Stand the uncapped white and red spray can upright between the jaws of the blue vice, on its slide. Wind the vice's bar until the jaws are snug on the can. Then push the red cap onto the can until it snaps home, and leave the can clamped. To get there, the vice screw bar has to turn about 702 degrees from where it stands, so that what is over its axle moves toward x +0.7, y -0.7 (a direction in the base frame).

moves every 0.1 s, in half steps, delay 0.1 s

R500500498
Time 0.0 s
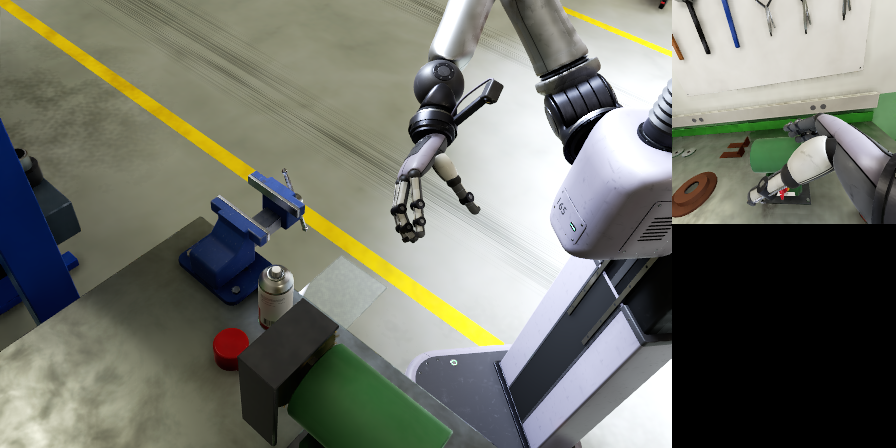C547 R552624370546550426418492444081t513490603i518589604m503590605r489590602e580586481

R489508507502504500500
R470522518506512501500
R446540532512520501500
R428554542516528502500
R418564548518530502500
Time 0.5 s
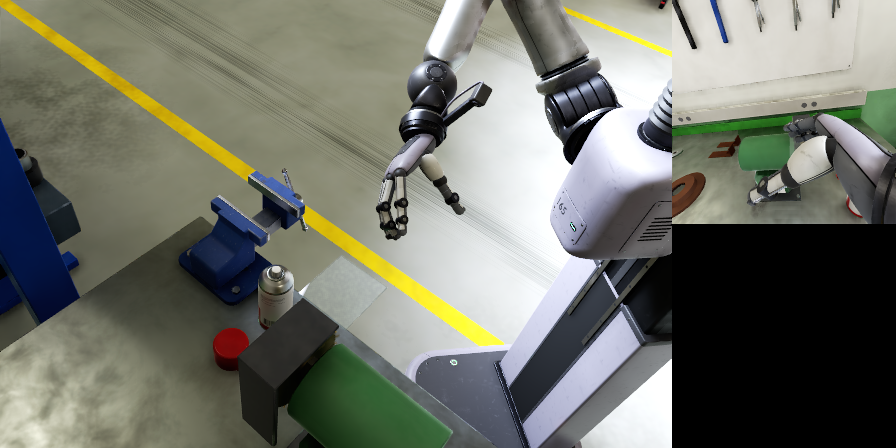C547 R544630375539554425413495451081t513490603i518589604m503590605r489590602e580586482

R413570550518532502500
R411572550518534500500
R412574548518534500500
R412574544518534500500
R412576542520534502500
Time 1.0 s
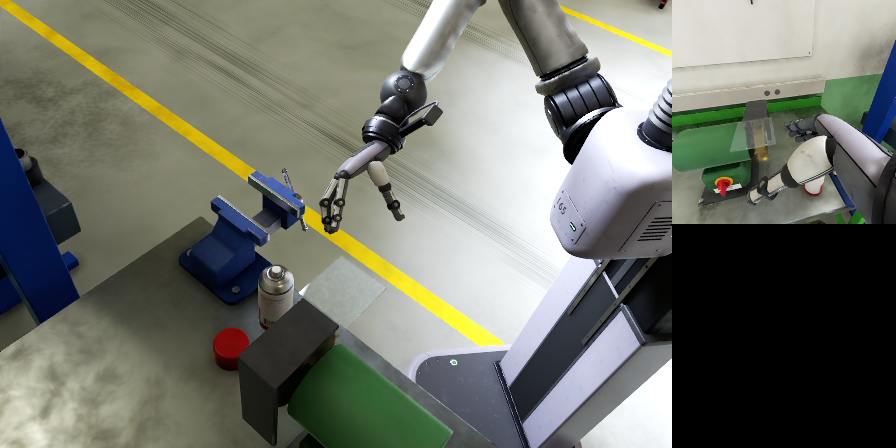C547 R525645386521563425404499473081t513490603i518589604m503590605r489590602e577587480

R413578540520534502500
R413580536520536502500
R418580530520538500500
R425580523522538501500
R438574511522538501500
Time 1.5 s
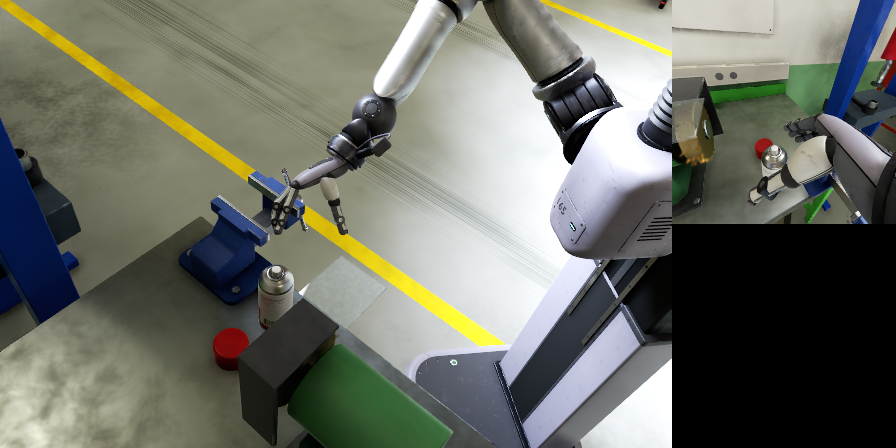C547 R506662394502573432400501498081t513490603i518589604m503590605r489590602e569590472

R452566496520536500500
R471548490516528502500
hold
R497510496
hold
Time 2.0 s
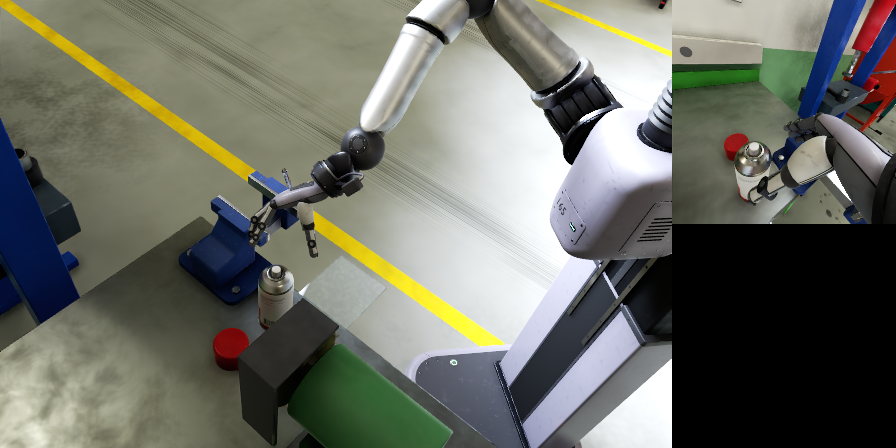C547 R499672393490580441401500516081t513490603i518589604m503590605r489590602e564591461

hold
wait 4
R502498496
hold
hold
R502498498
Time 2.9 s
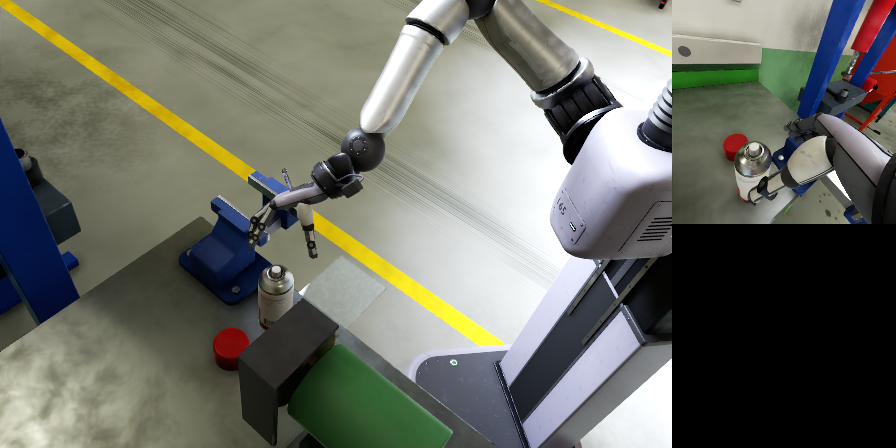C547 R499672393490580441401500516081t513490603i518589604m503590605r489590602e564591460

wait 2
R497520488500502500500t500501500r500498500
R493540477t500508502i500496501m500497500
R492560465500502498500t500501501i500498501m500498500
R491564459
R495556459i500501500e469552476
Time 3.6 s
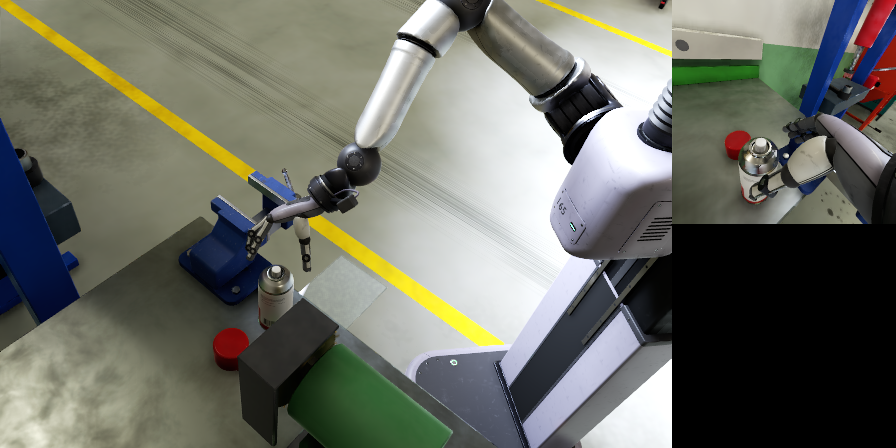C547 R498680389490580441401501517081t513492604i518587605m503588605r490588602e559598457

R496542467
R498524480
R501512490
hold
R502500498
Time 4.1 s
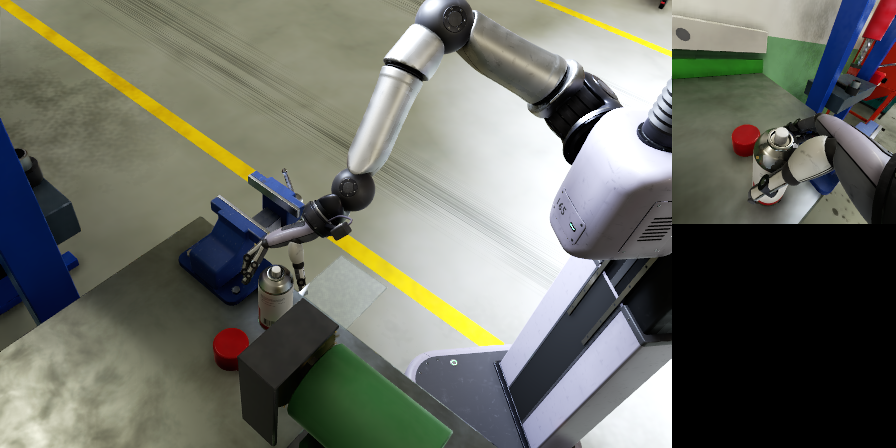C547 R497686385490580441401501517081t513491604i518587605m503588605r490588602e556603454

hold
hold
Rt500506501i500495501m500495500r500495500
R502500496t500507501
Rt500506500i500496500m500495500r500495500
R502502496t500504500i500497500m500495500r500495500
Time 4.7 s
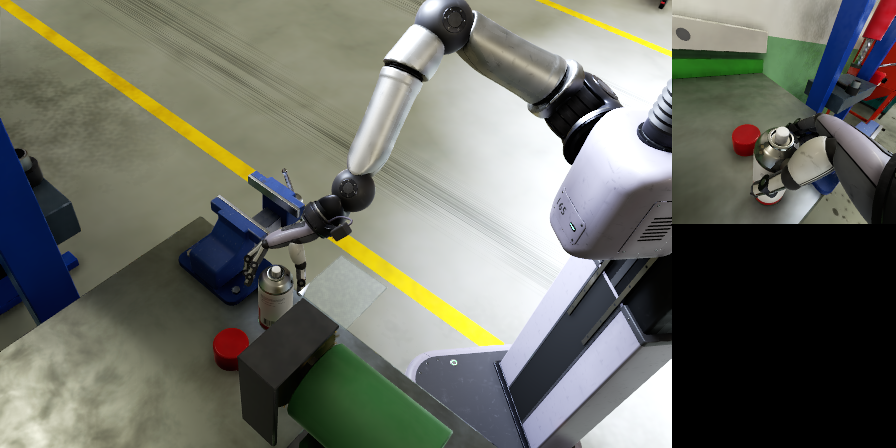C547 R497686384490580441401501517072t513498605i518582606m503583605r490583602e556604454

Rt500504500i500497500m500495500r500495500
R500502498t500505500i500496500m500495500r500495500
R500500496m500495500r500495500
R500502496t500504500i500497500m500495500r500495500
Rt500499500i500497500m500495500r500495500
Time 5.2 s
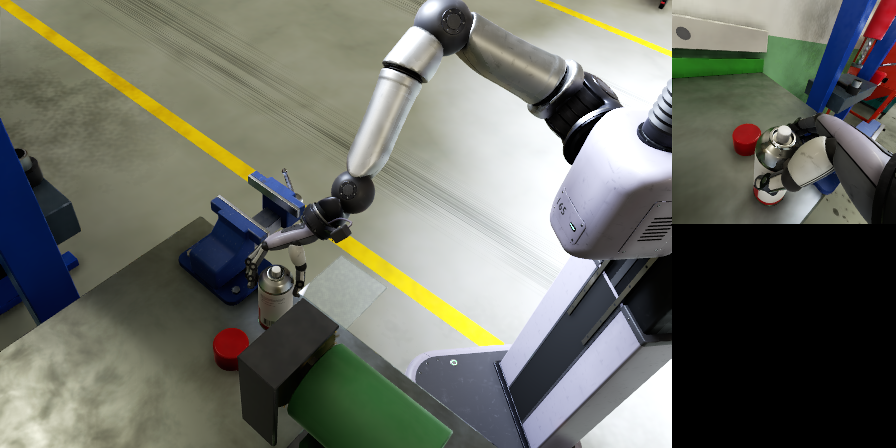C547 R497687384490580441401501517060t513503605i518577606m503575605r490575602e556604454

Rt500499500i500497500m500495500r500495500
R502500498i500497500m500495500r500495500
Ri500497500m500501500r500495500
Ri500497500m500501500r500495500
Ri500497500r500495500
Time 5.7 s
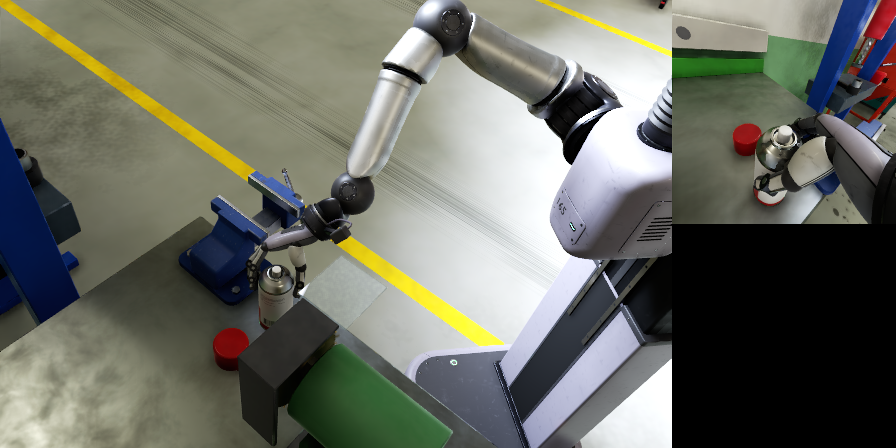C547 R497687384490580441401500517058t513502605i517572606m503573605r490568602e555604454

Ri500497500r500501500
Ri500496500r500501500
hold
Rt500508501m500498500r500499500
Rt501525498i500488498m500493499r500497500
Rt503541492i500479496m500488498r500495499
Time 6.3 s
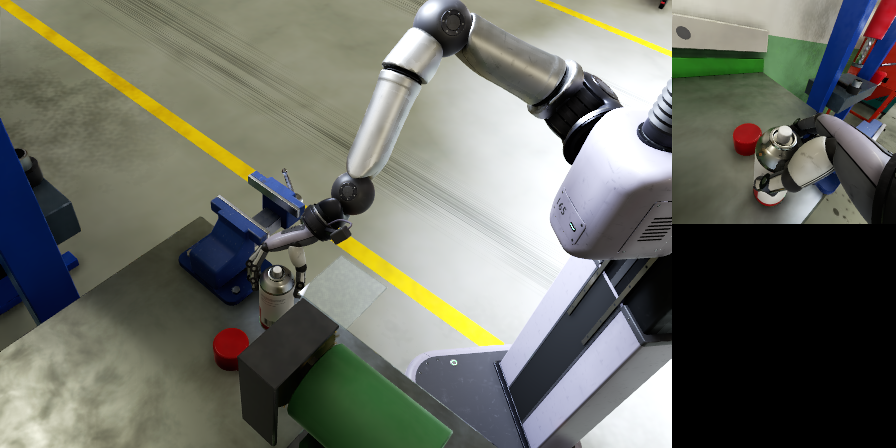C547 R497687384490580441401501517055t513503605i518570606m503572605r490568602e555604454

R500498498t503544488i499475494m500487497r500493499
Rt503544487i499473494m500486497
Rr501493499
Rm501486497
R502494500
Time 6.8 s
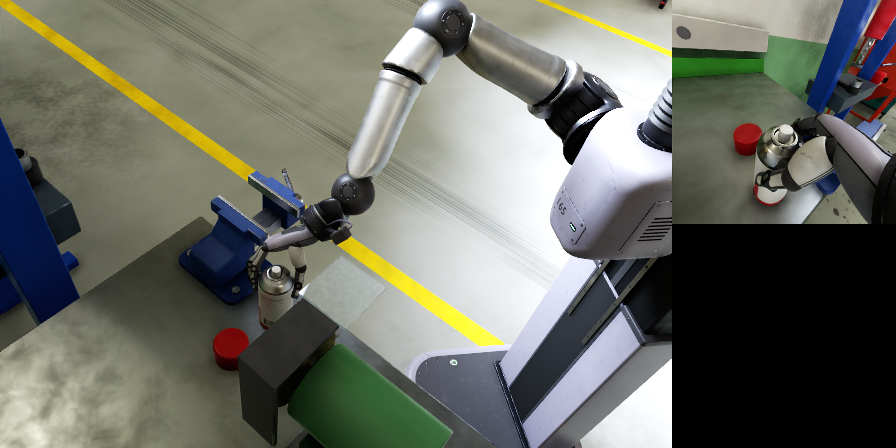C547 R497687384490580441401501517052t514506605i518569605m503571605r489567602e555604453

R502472500500506500500
R503444504500514500500
R505414513498526498500
R507396523498538498500
R506392537498544498500
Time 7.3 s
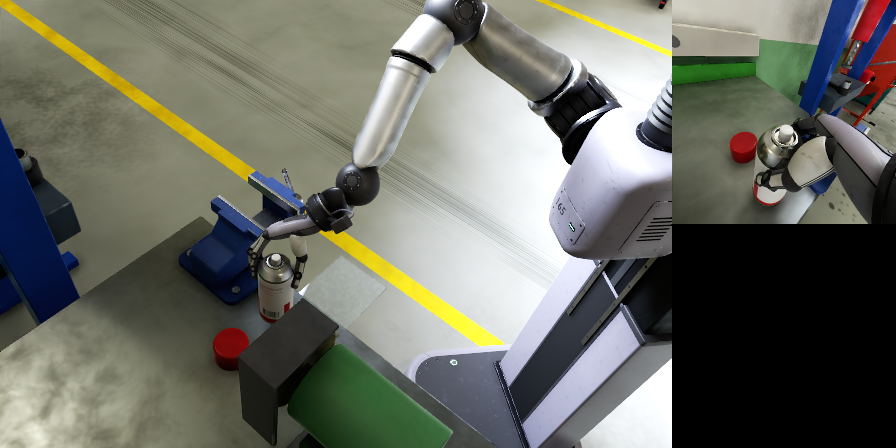C547 R497679385485580441403501526052t514506605i518569605m503571605r489567602e558598452

R502396549500548498500
R497406560500548498500
R494416570500550498500
R488432579502550498500t501543487
R482444584502550500500
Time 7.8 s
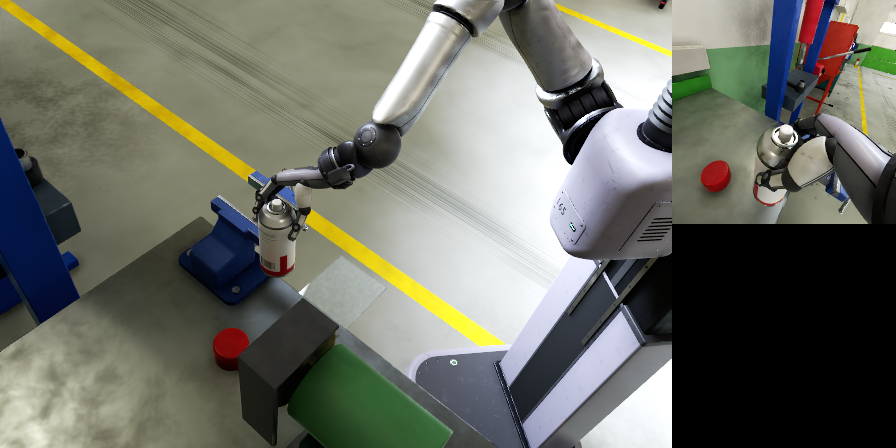C547 R496659397468580449418503557052t514506605i518569605m503571605r489567602e571581448

R475460592502548500500
R468474595502548500500
R464490598502548502500
R462500596502546502500
R466508584504538502500
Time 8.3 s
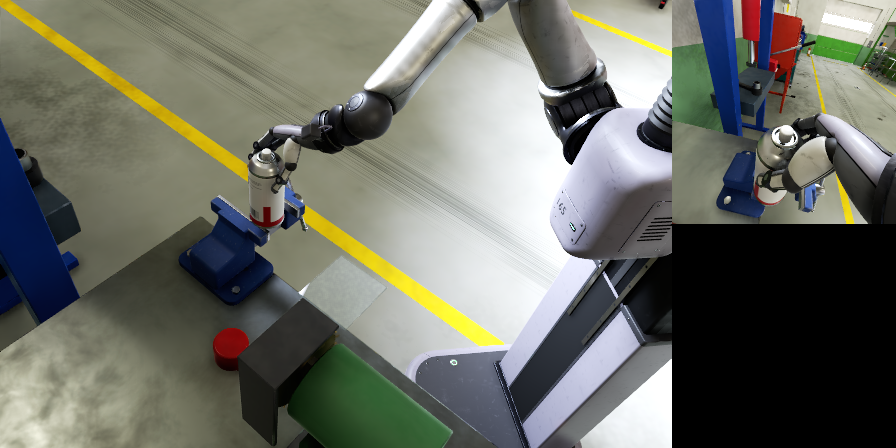C547 R488654419451580466445502584052t512506604i518569605m503571605r489568602e574578450

R472510569504530502500
R483506542502518502500
R493502521
hold
hold
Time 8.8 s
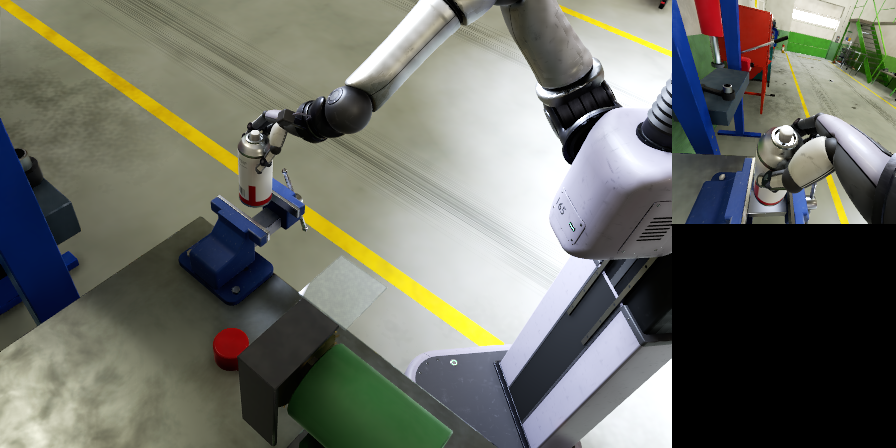C547 R484655429446580474457501590052t512506604i518569605m503571605r489568602e572580451

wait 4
R504494497
hold
hold
R507510495502500500500
R509526491504500498500
R511544491
R507552495
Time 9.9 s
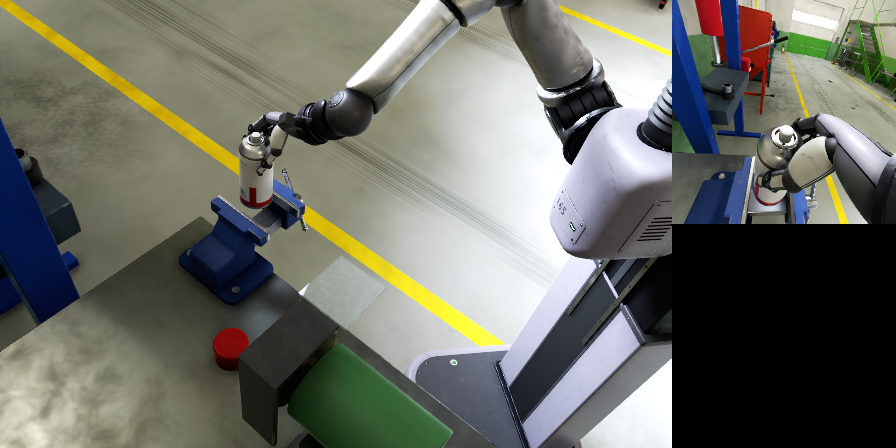C547 R485658428446580475457500590052t512506604i518569605m503571605r489568602e571581449

R504554498
R504554498
R504546498
R504538498
R504528498
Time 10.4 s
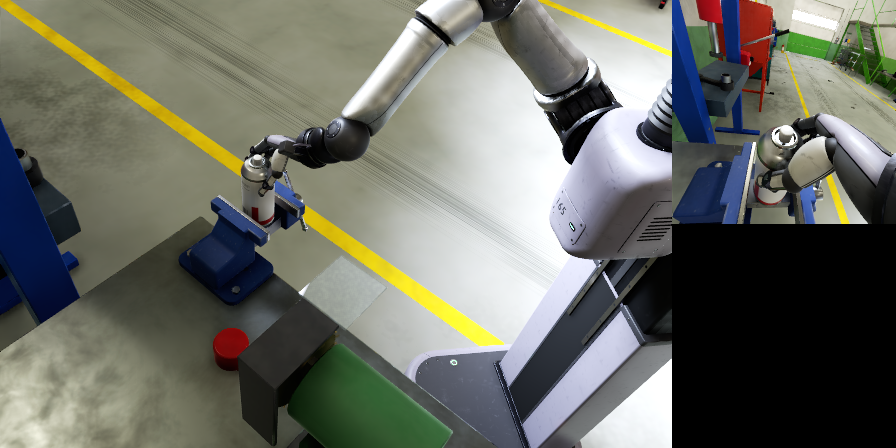C547 R485669427447581475457499590052t512506604i518569605m503571605r489568602e567585447

R502518498t504544487
R502510498
hold
hold
hold
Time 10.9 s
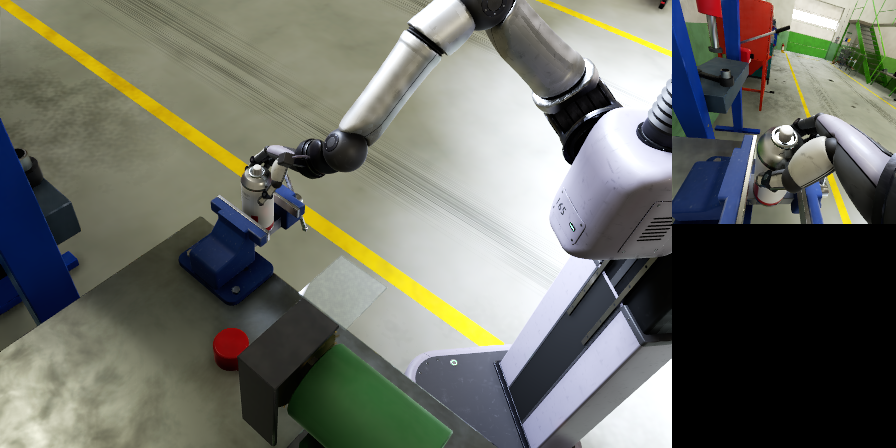C547 R485673427446581475457499590052t513506605i518569605m503571605r489568602e565587446

R504500498t501523497i499486498m500493499r500496500
Rt499500500i500499500m500499500r500499500
Rt500499500i500501500m500501500r500502500
R502498498t500498500i500503500m500503500r500503500
Rt500498500i500504500m500504500r500505500
R502494500t499493499i500508500m500508500r500508500
R510484503t499488499i500515499m500515500r500515500
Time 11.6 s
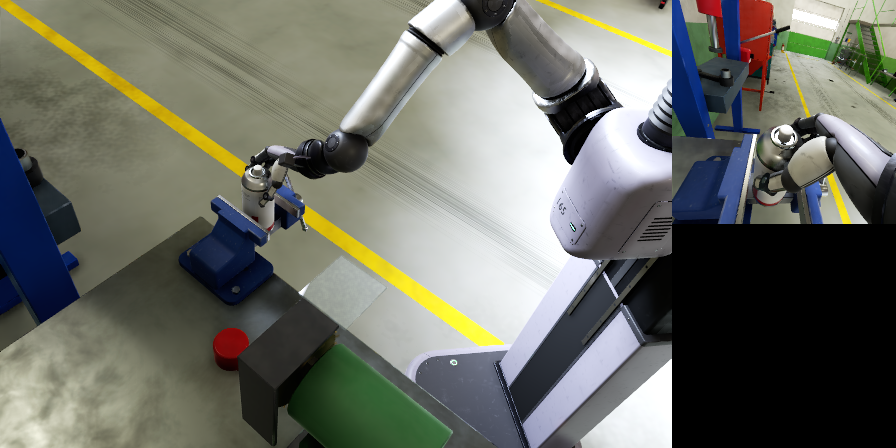C547 R485673427447581475457499590060t514501604i518573606m503575605r489572602e565587446

R519472508i500511500m500513500
R531456512t500495500i500507500m500507500r500509500
R538444517i500502500r500505500
R540442517
R537448514t500501500
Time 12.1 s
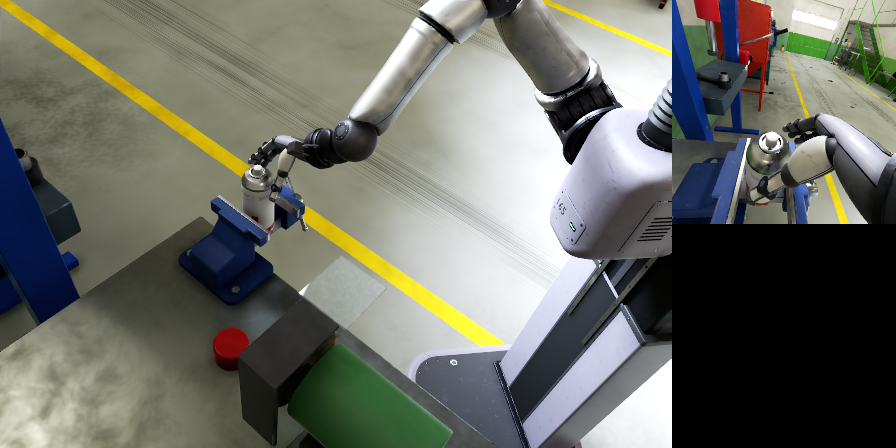C547 R489667429446581475457499590081t513490603i518586605m503588605r489587602e569582448

R525464509
hold
hold
hold
hold
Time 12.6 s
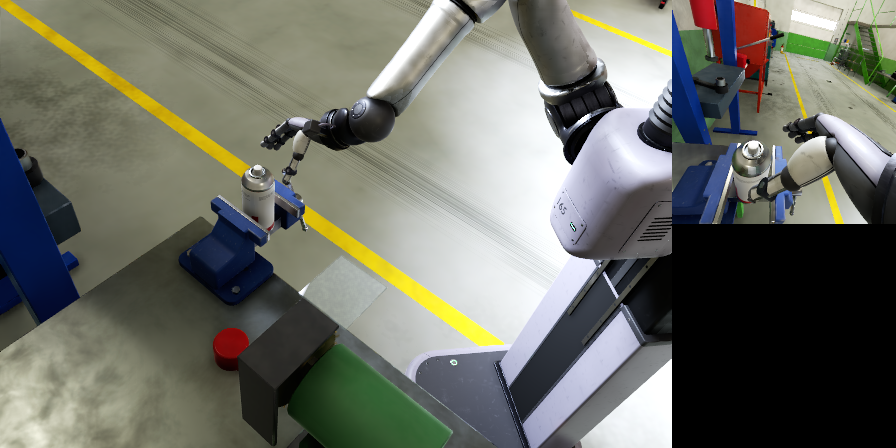C547 R493661431447581475457499590081t513491604i518587605m503588605r489588602e575577452

hold
hold
R500500500
hold
hold
R500498498
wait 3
Rt504501501i500502499
Rt527519502i501511495m500507499r500502499
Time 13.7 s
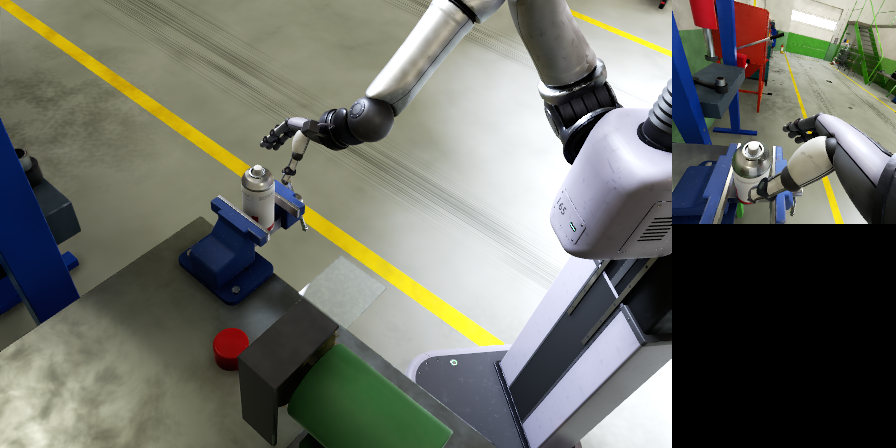C547 R493661432447581475457499590081t513491604i518587605m503588605r489588602e575577452

Rt547544491i503523487m500519496r499510497
Rt544566474i504527482m500531488r498524488
Rt515574461i503522482m501528486r497525486
Rt488558466i502512488m501520486r497522484
Ri501506493m500510491
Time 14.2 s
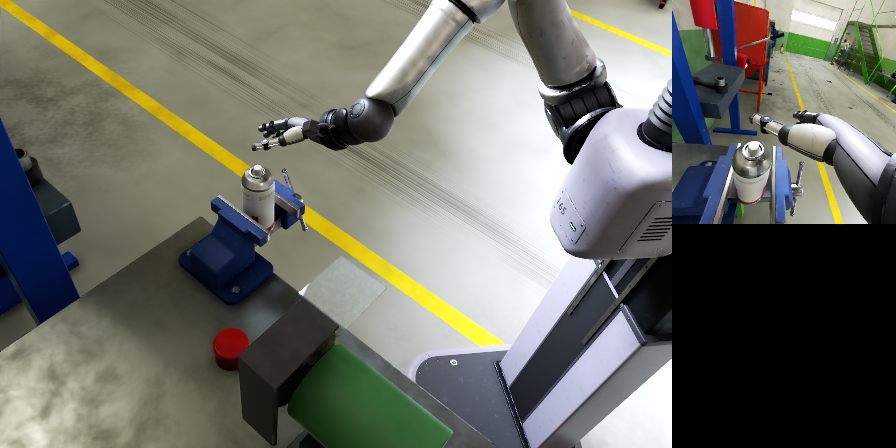C547 R493661431447581475457499590040t566566574i522617586m504621593r487613590e575577452

Rt488510496i501504495m500504496
Rt496498505i501496503m500480514r500494505
Rt494491511i502485513m500433515r502454519
Rt487486513i502478516m501411482r505418499
Rt480485510i501481511m501433451r506424463
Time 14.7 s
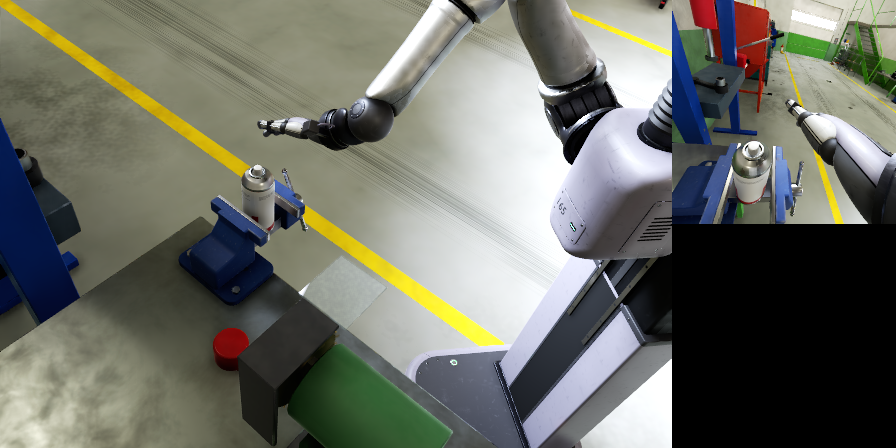C547 R493661432447581475457499590012t548582569i523612590m504600604r486607594e575577452

Rt484489505i500489505r508457451
Rt491494502i500495501r503490468
Rt497498500i501500499m500500493r499500487
Rt500499500i501502498r499501494
R505510513498496504500i501503498
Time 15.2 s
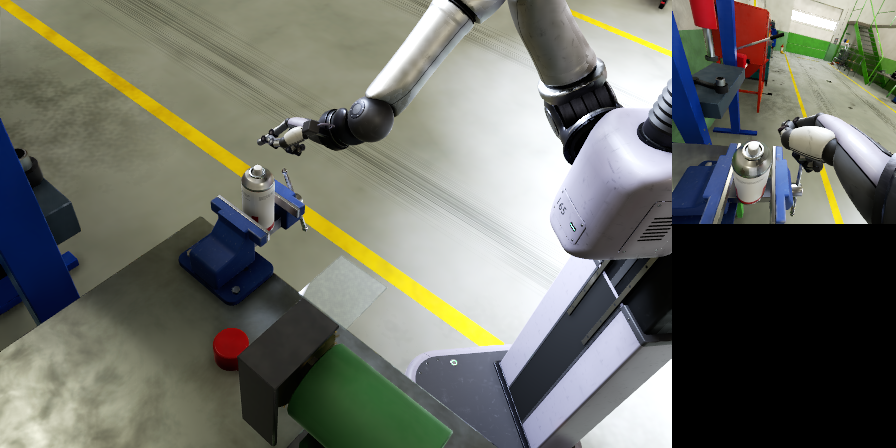C547 R493661431447581475457499590000t527567579i524589604m505534554r492531552e575577452

R512530534493486509500t500499500i500503498
R521556559488476513500i500503498e493526588
R529578574484468516500i500504498e490554634
R535592577480464518500
R536600571479462522500
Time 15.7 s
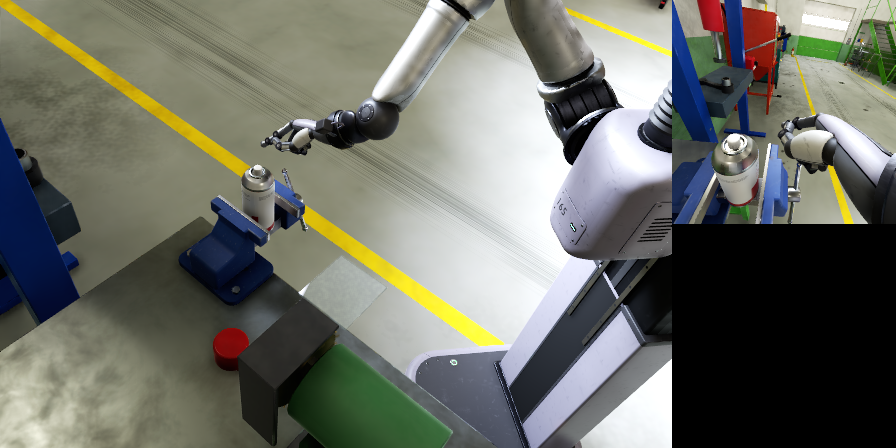C547 R496670441445575463445501584000t528566579i523589604m505533553r491532549e573585470

R537604561479460522500i501503498
R538606551479458524500i501503498
R537606543481458522500i501503498
R538608537481460522500i500503498
R535606530483460522500i500503498
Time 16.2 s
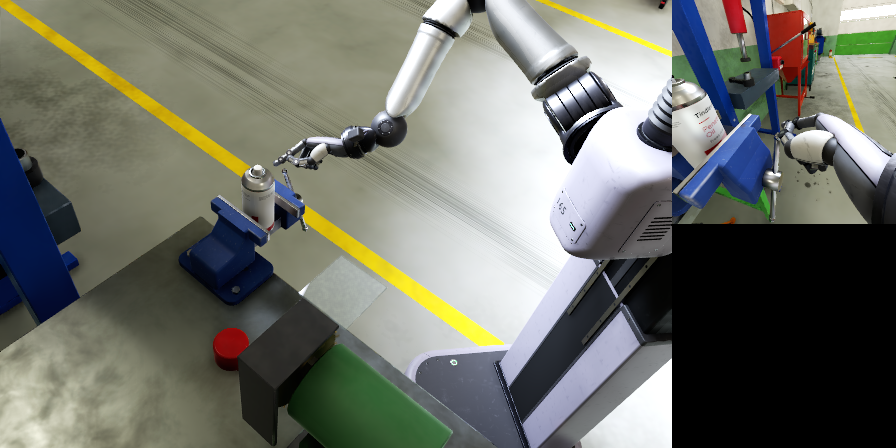C547 R503691452449559437424503564000t528566579i524589604m505533553r491532549e580614500

R533604526483460522500i500503498
R530598520483460522500i501503498
R527592507483460520500i501504498
R521578490484460518500
R515560476484460516500
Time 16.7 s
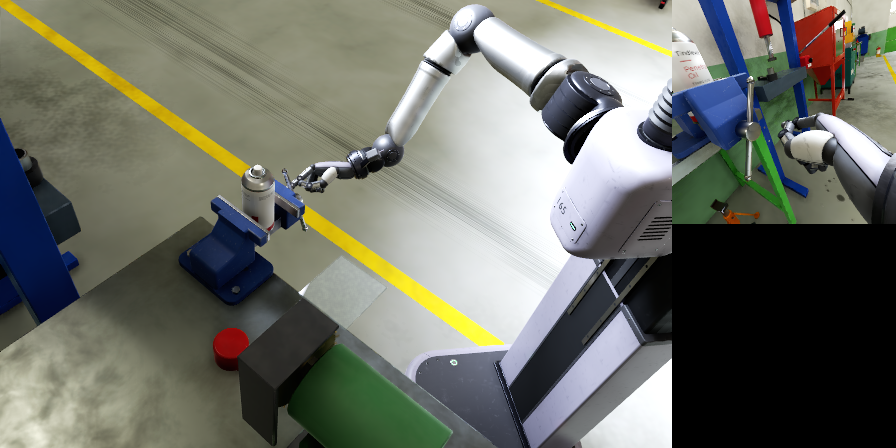C547 R510712456461543419409496541000t528566579i524589604m505533553r491532549e579635502

R509542459486468512500i500503498
R504528446i500503498
R506516436496492503500i500503498
R514508435i501503498
R527498441i501503498
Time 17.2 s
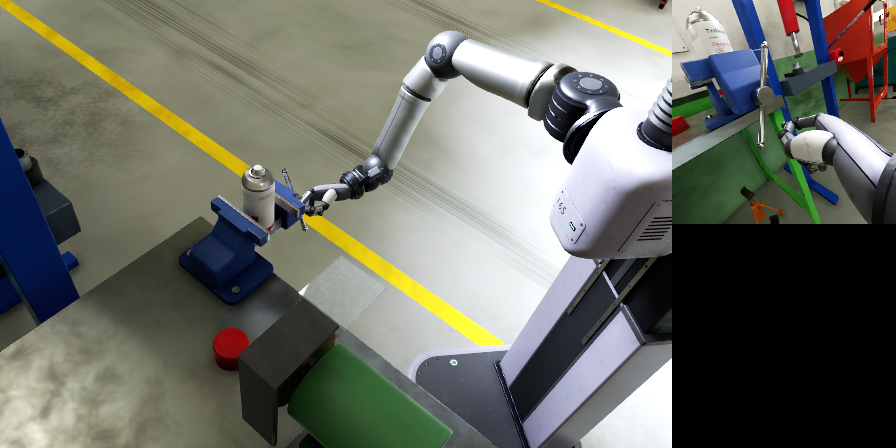C547 R512720447473534410404492526000t528566579i524589604m505533553r491532549e571642495

R538488448i501503498
R544476455i500503498
R545462459i500503498
R545446461i502500499
R541430465i503500498
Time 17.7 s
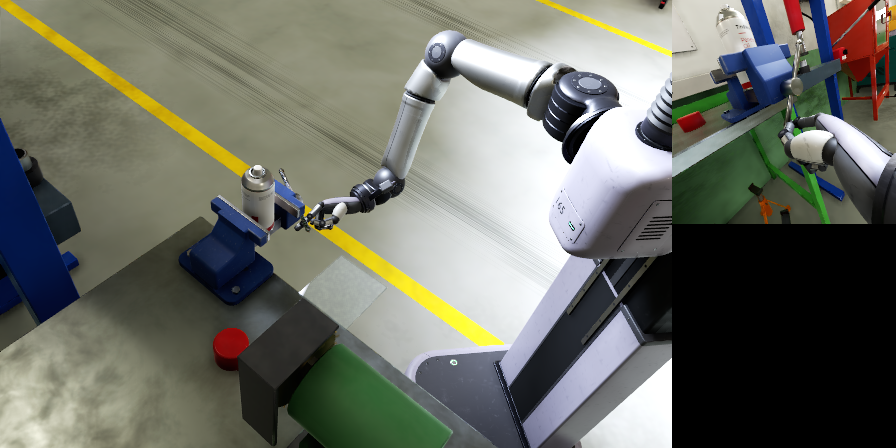C547 R519716437472534410404493527000t528566579i521593603m505533553r491532549e574639498

R527416475i503500498
R511408489
R491406507i506502498
R473412521i507503498e569476543
R460426533i508503498
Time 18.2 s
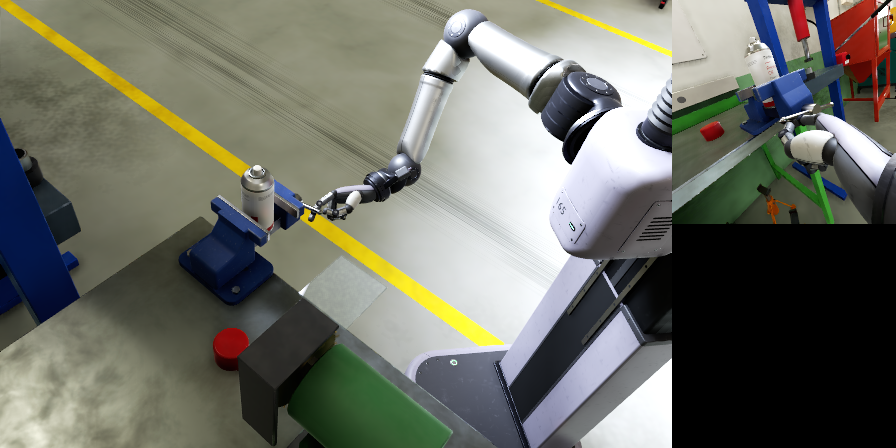C547 R522700435473534410404494526000t528566579i519589602m505533553r491532549e585631506

R447442542i506505498
R435464551i507506498
R427488556i506507498
R427514556i505508497
R431536552i504509497
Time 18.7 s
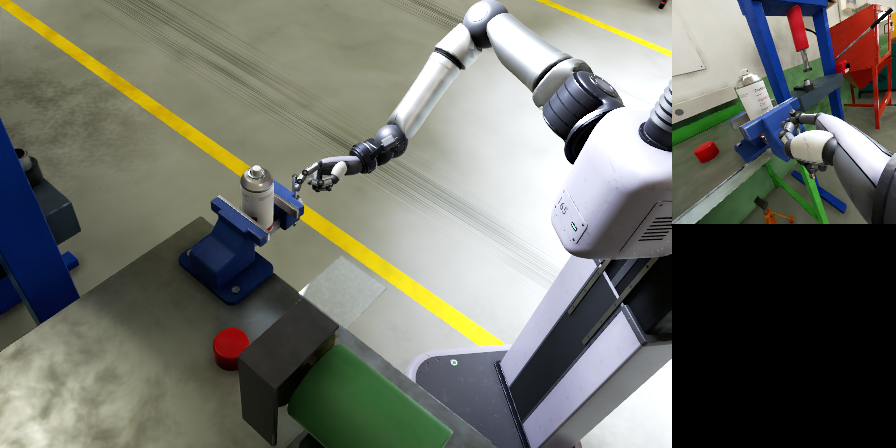C547 R511691444473534410404492525000t528566579i527586603m505533553r491532549e587629507

R442558543i501509497
R454574533i499509497
R472586517i497508497
R490592503i496507498
R510594487i494505498
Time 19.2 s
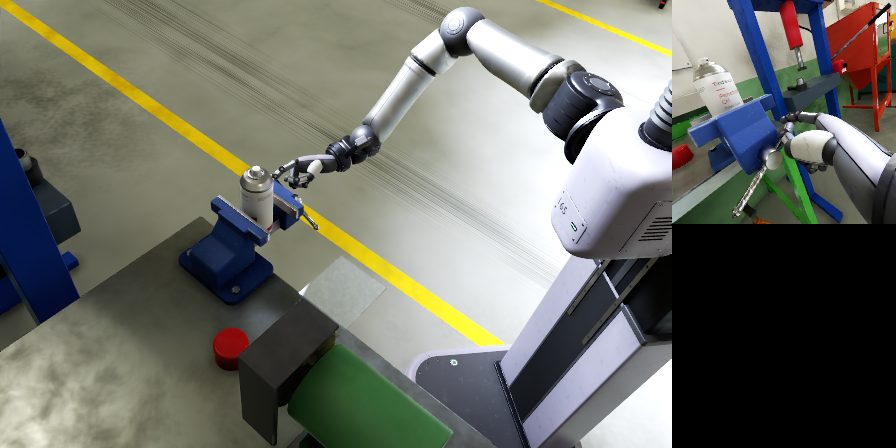C547 R501703451473534410404490525000t528566579i532594600m505533553r491532549e574634498

R527588473i493505499
R543576461i493503499
R558560451i495496503
R567538442i494492505e506524501
R574514436i494489507
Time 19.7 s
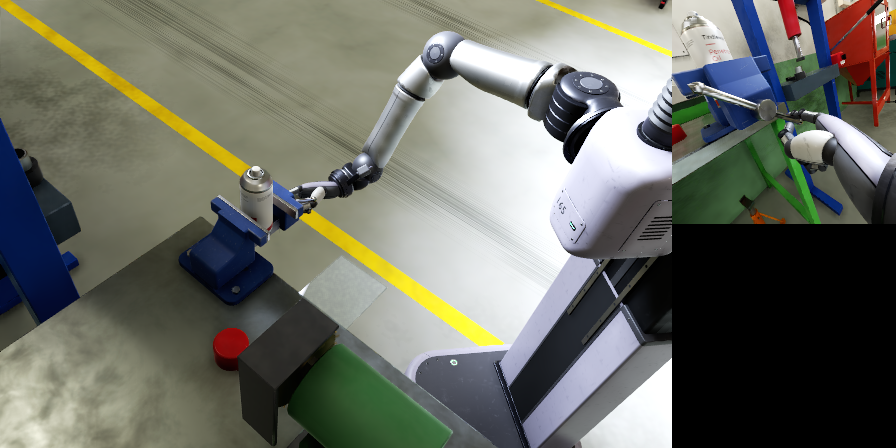C547 R507718445472534410404491527000t528566579i527606594m505533553r491532549e571642494

R576488437i496486508
R572462440i498485508
R560440451i500486506
R545424461i503489505
R529414477i505489504
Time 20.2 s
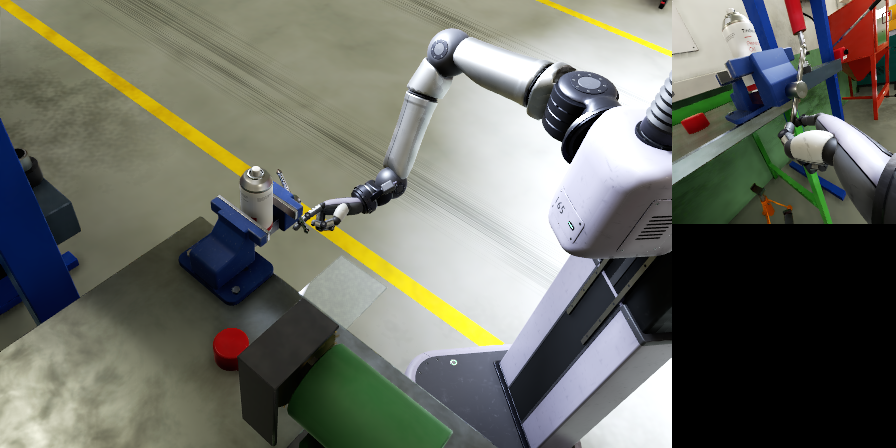C547 R519713435473534410404493527000t528566579i515595600m505533553r491532549e576638499

R511408493i507490504
R493410507i508492503
R473416521i508496502
R456430531i508499500
R442446543i507500500
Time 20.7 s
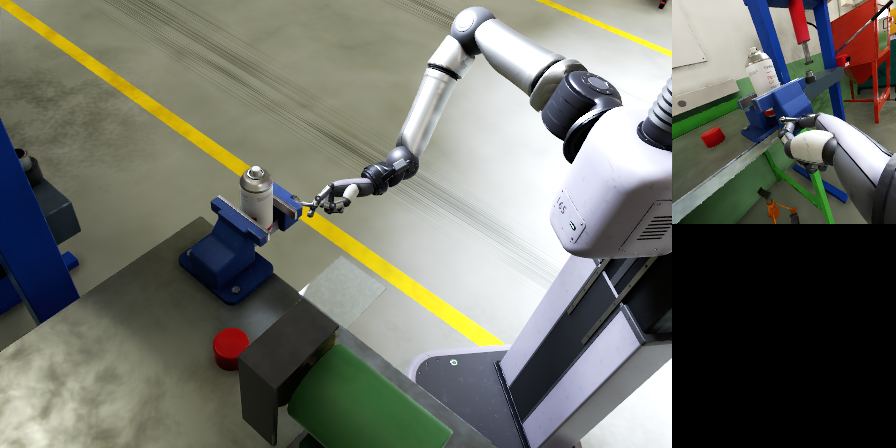C547 R519696435473534410404493526000t528566579i519581606m505533553r491532549e587631507

R433470550i508503499
R427492554i508506498
R427518554i506509498e458500479
R432540548i505512497
R445562540i504514496
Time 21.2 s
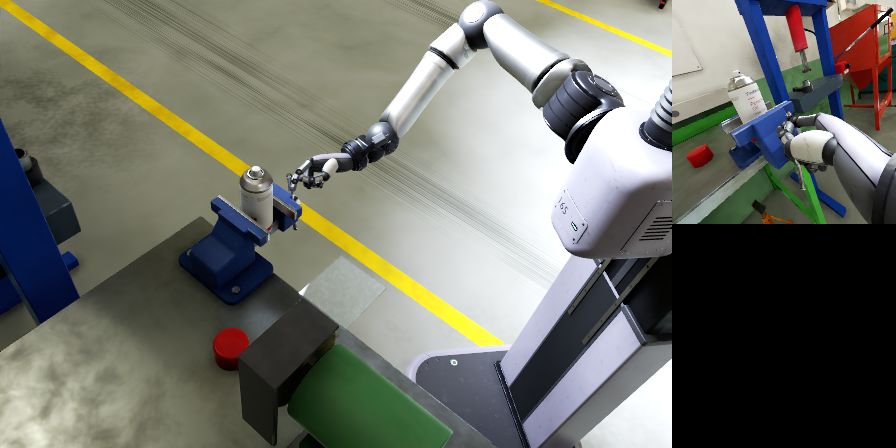C547 R508692444473534410404492526000t528566580i526575606m505533553r491532549e586629507

R458578527i503515496
R476590513i501515495
R494594499i499514495
R512592483i496512495
R530586471i494509496
